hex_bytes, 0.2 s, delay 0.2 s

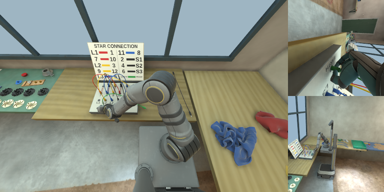R -276 616 311, -9 71 69, -99 -1 -12, 0, tips 12 30 89, 15 49 92, 5 38 52. Base. Head 0 57. Camera 664, 0 84 54, 100 0 0

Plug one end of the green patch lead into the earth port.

808803804800800800FE3800800800800800800800800800800800800800800
